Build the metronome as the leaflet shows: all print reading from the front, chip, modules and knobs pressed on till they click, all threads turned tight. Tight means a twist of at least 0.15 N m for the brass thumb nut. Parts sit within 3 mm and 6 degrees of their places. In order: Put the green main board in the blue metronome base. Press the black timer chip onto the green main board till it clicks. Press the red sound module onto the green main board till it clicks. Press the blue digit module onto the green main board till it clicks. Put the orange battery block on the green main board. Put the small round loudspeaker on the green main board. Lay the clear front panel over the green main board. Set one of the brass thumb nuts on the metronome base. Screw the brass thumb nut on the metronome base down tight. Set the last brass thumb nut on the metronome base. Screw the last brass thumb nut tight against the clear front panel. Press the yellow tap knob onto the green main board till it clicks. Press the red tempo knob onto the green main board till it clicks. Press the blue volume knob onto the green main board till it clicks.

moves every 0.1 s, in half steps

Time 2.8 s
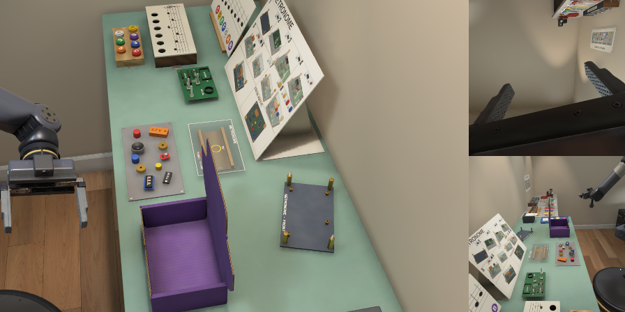C546 R427690390528510404592526530110e360617432

hold
R500494500
R500482500e500482500
R500466500e503464501
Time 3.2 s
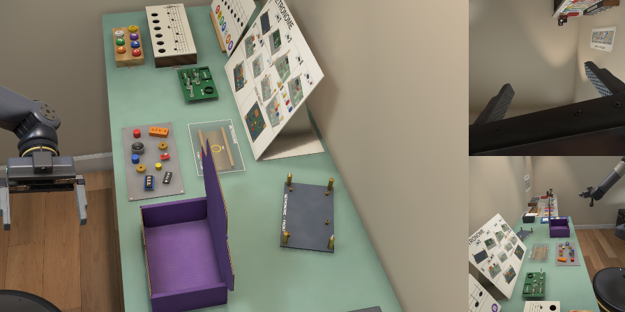C546 R427687390528510404592526530110e360616432

R499454498e500454500
R499448498e492454498
R500450500e493456497
R500456500e497458499
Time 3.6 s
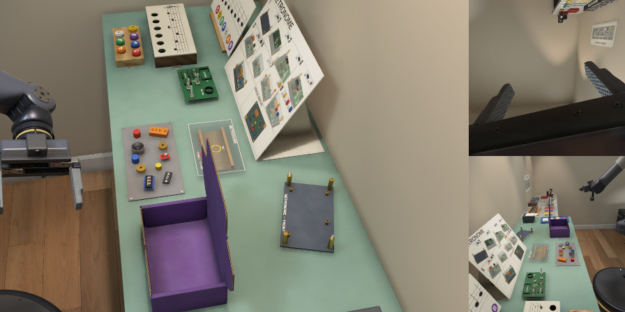C546 R427676390528510405592526530110e359606432

R500462500e503460501
R500464500e506460501
R500474500e512466504
hold
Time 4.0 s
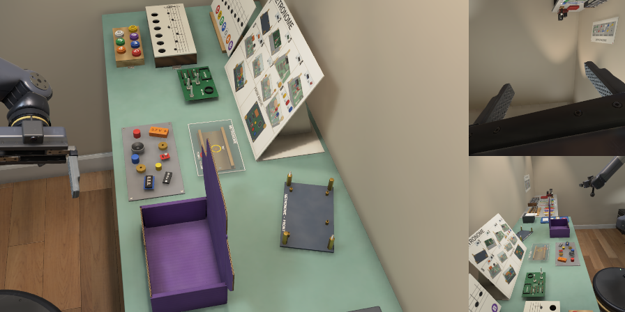C546 R427670390528510404592526530110e360597432

hold
hold
hold
hold
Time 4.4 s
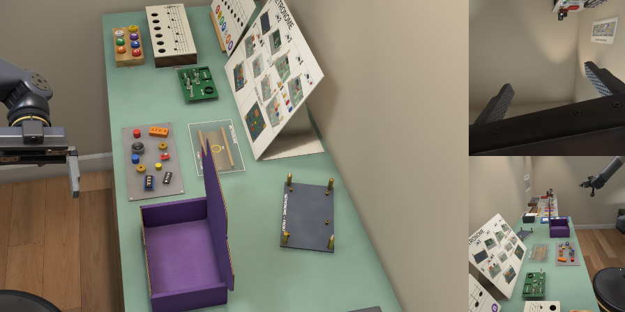C546 R427670390528510404592526530110e360597432

B501499498
B506496491
B515491479
B525485465
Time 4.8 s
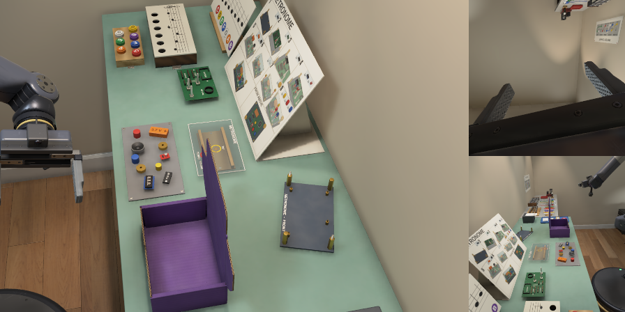C546 R430670387524510403593526526110e364597432

B533480452
B539475442
B545471434
B548469429
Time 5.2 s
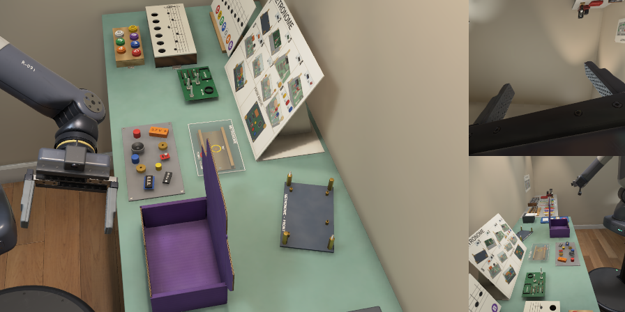C546 R444670373506510401596526508110e385597429

B550467425
B550467425
B549468428
B546470432
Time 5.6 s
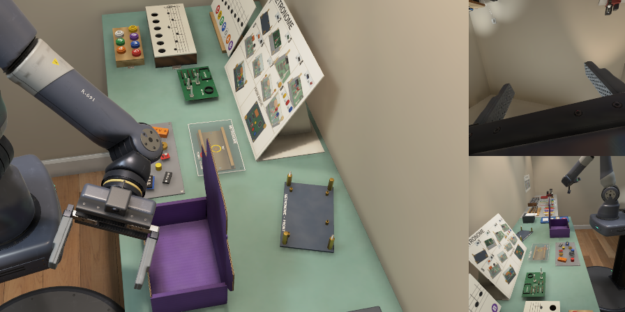C546 R458670352484510402596526487110e412597420

B540474440
B533479450
B526484462
B517490475
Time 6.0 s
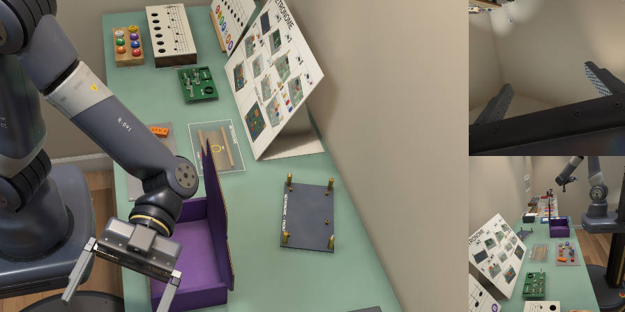C546 R463670337470510405593526474110e429597410

B508495488
hold
hold
hold
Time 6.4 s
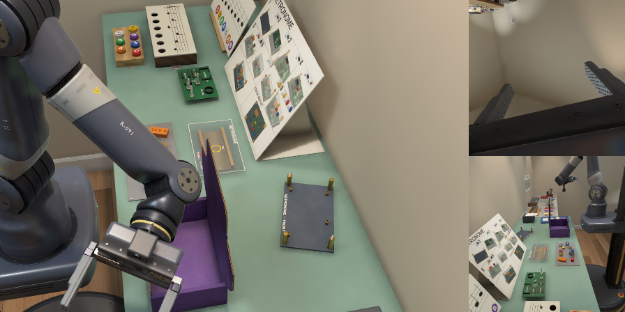C546 R463670336469510405593526473110e432597408

R500500500
hold
hold
R500502510505504494500
R500504524511508488460
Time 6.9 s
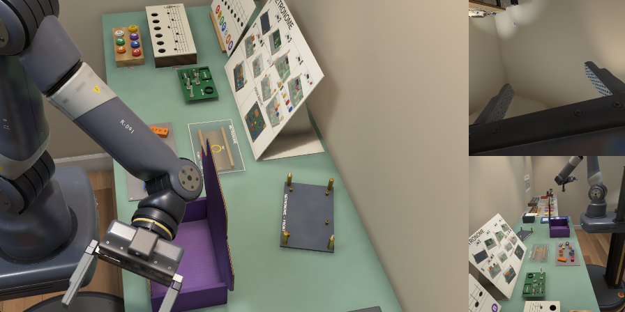C546 R463670338468514406593524472110e431597409

R500506546515510480460
R502508567517514476460
R504508587521516474460
R504510601522516472460
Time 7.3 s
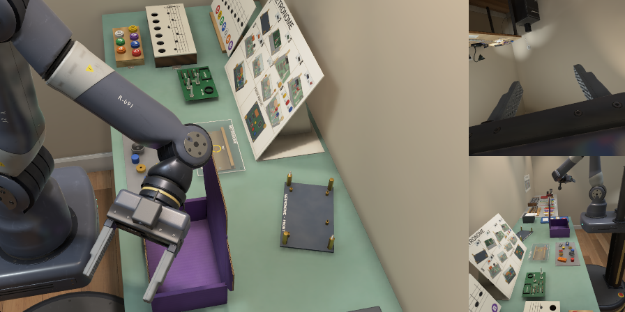C546 R464672354463532413593512465076e425595413

R506512610521516474460
R505514613520514476460
R508512614520514479460
R508512614518514480500
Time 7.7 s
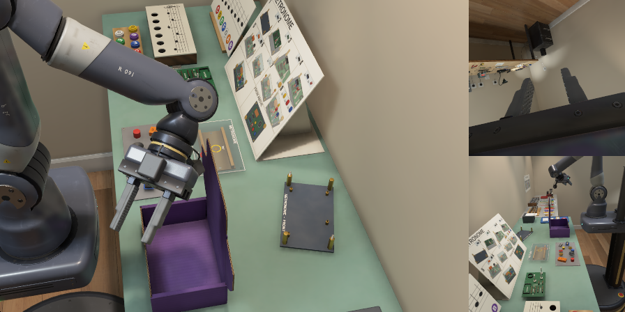C546 R465675378461550423590502456040e420594417

R509514615515512480500
R505514613515512483500
R505512613515512483500
R508514614515512483500
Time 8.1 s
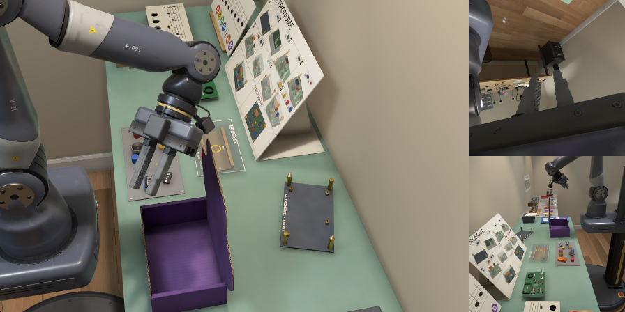C546 R466677403463563431586494449023e420594420

R509516615515512483500
R511516614516510484500
R510516612516510484500
R510516612513512484500
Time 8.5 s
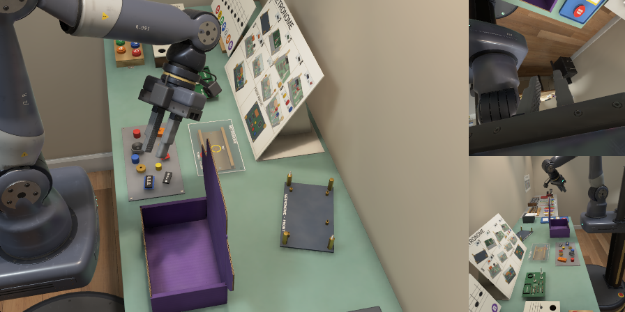C546 R468681428467574441581490442023e423595425

R508516614513512484500
R510518612514510485500
R510518612514510485500
R510520612513510484500
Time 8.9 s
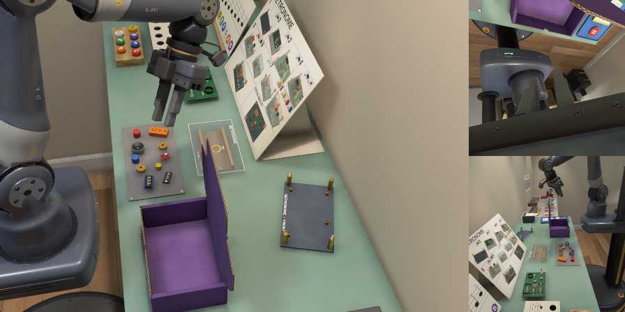C546 R470684452472582450575486435023e427597432

R510520612513510484500
R511522614514510485500
R511522611514510485500
R511524611513510484500
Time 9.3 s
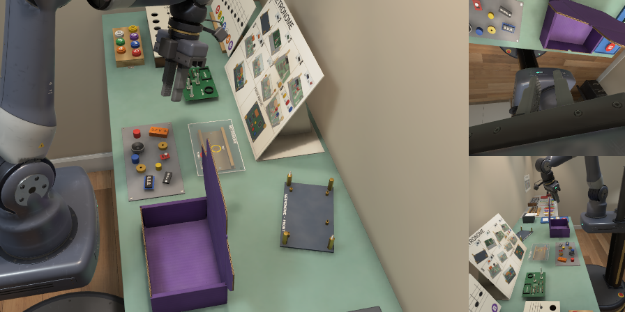C546 R472689477478589460569484429023e432600442

R511524611513510484500
R512526613513510484500
R511528611513510484500
R513530610513510484500
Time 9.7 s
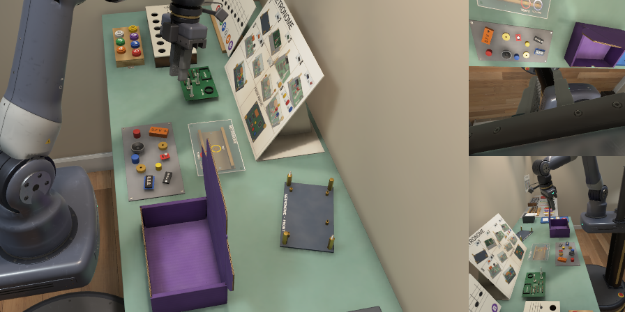C546 R474695502487594469561483423023e435606454

R512530609515510483500
R512532609515510483500
R512534609515510483500
R513536607515510483500
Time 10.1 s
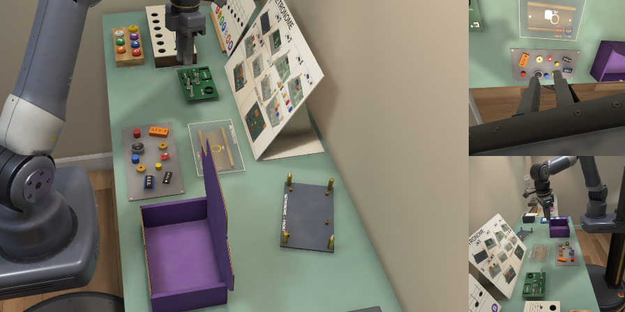C546 R476702525497598479554484417023e437614467

R514540605515510483500
R514544605516512481500
R514546605516512481500
R513548603515512480500
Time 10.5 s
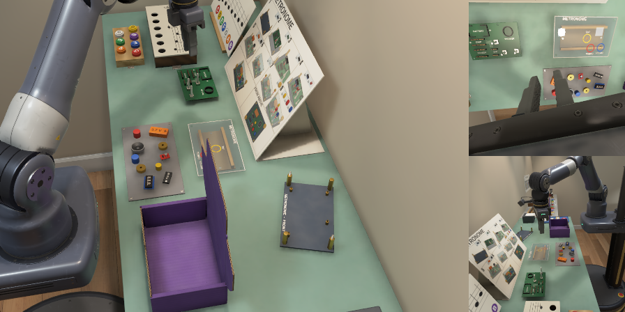C546 R478712548508599489544487411023e439626479

R513556600517512479500
R514560595519512478500
R514566590519512478500
R513572586520514476500
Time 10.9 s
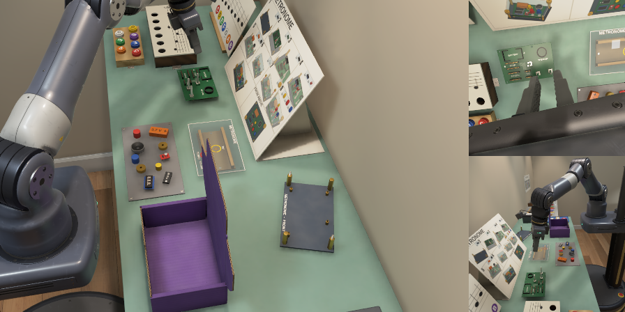C546 R481725569523597500534492406023e438641491

R513580576519514475500
R513580561519514475500
R510568542515512480500
R507550524513508486500
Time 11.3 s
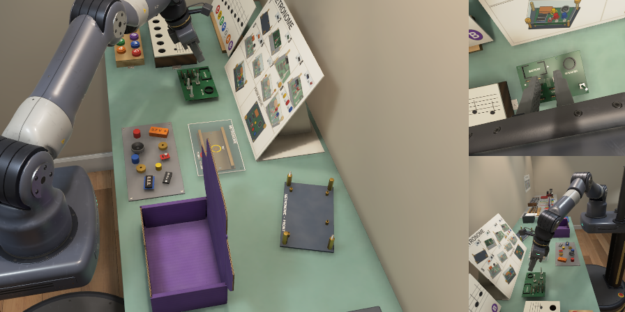C546 R482741581538592508525498403023e435657499

R504528509
hold
hold
hold
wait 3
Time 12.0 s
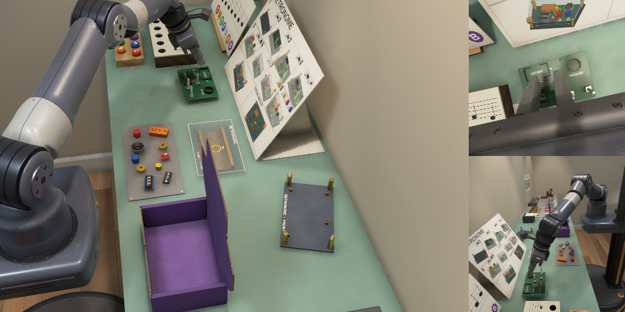C546 R483743582540591510524500403023e435659500

R499496496
hold
hold
hold
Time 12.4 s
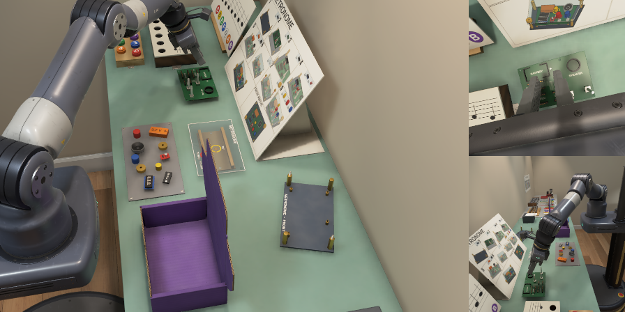C546 R483743581540591510524500403023e435659500

R496512491
R491524484501502497500
R489532481
R491532480
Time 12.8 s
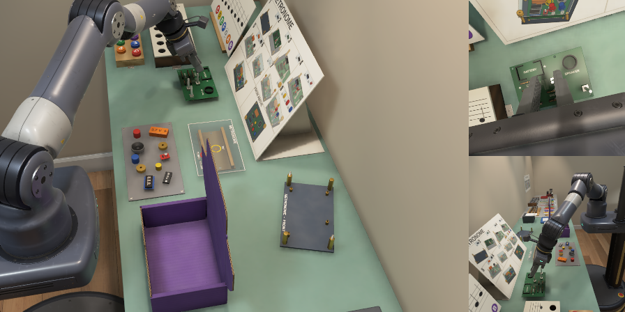C546 R481749578541591509523500403023e434658500

R494532485
R497532492
R499534498
R500532500
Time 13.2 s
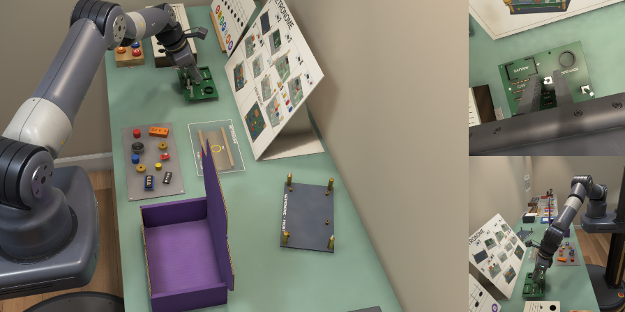C546 R481756577541591509523500403023e435660500

R499530498
R499526498
R499514498
R499504498
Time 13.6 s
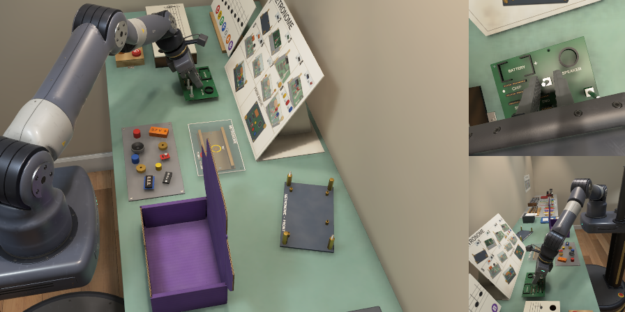C546 R481761577541591509523500403023e435664501

hold
R499498498500500500478
hold
hold
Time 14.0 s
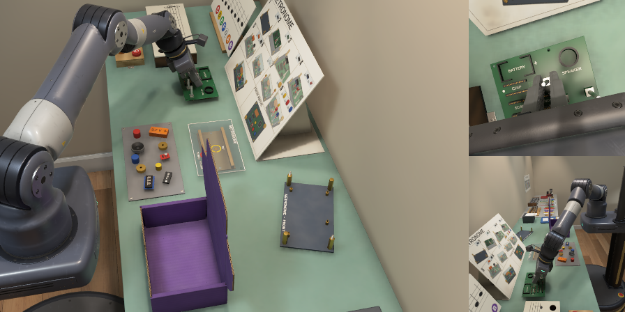C546 R481761577541591509523500403012e435664501

hold
hold
hold
R502478489500502500500
R506458477500504500500
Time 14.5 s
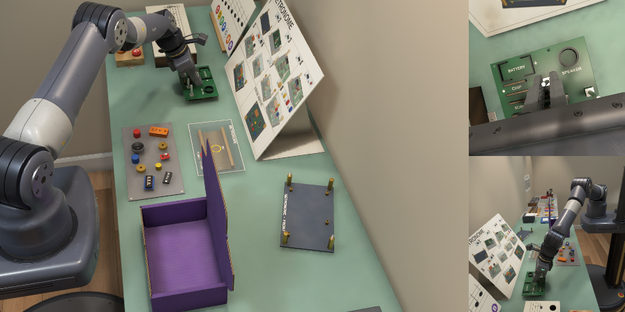C546 R481758576541591509522500402011e435663501

R509442450500508500500
R510442423500508500500
R510444406500508500500
R510454398500508500500
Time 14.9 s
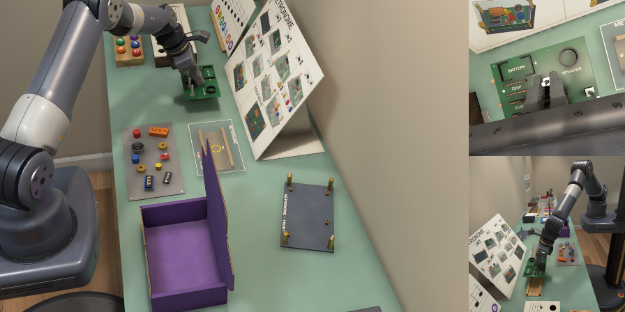C546 R484747560542591507517500401011e436644493

R512464394500508500500
R512472394500508500500
R515476392498508501500
R518480393498506501500
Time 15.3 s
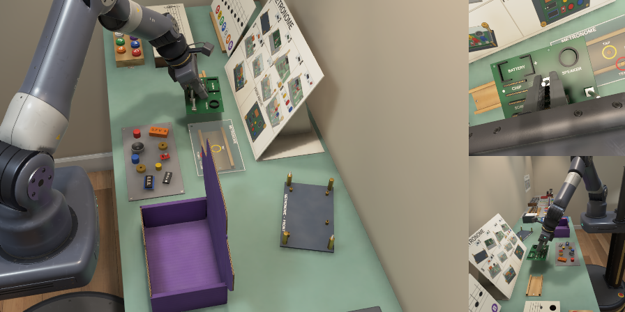C546 R487741537542591505511500401011e437628481

R524482394499506498500
R529486395499506498500
R535488396500506500500
R541488397500506500500
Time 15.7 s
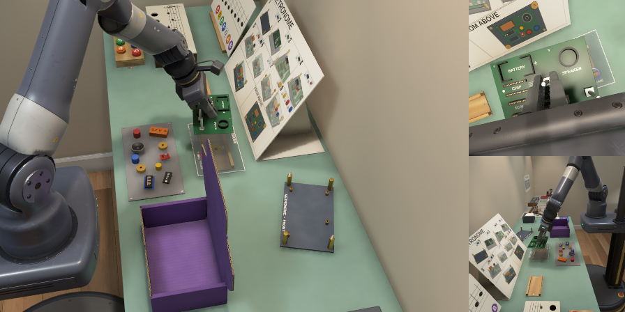C546 R494738514542591504507501400011e441618470

R546490401497506499500
R551494402497506499500
R557498407500506500500
R563498408502506499500
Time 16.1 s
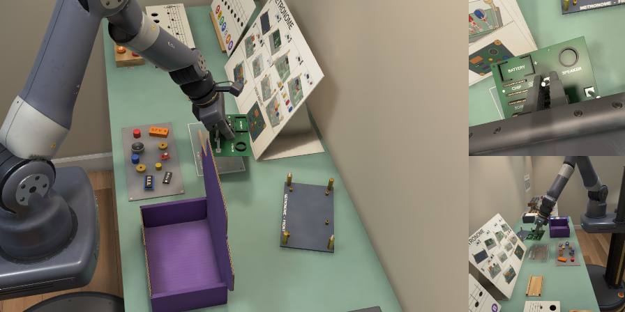C546 R506737494542591501503500400011e447614459

R568498412499506498500
R573500416499506498500
R578504419499506498500
R578506422500506500500
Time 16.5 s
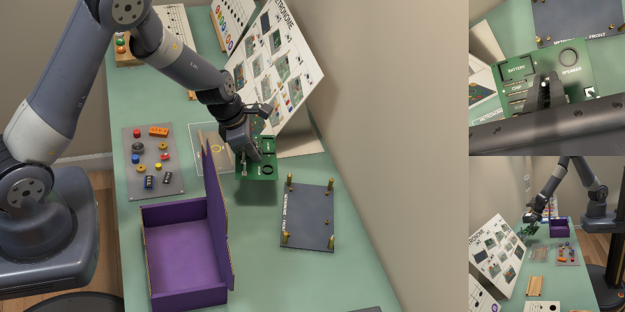C546 R522738477542591499499500400011e456615451

R580506425500508500500
R582510429499508498500
R583514430499508498500
R581518434499508498500
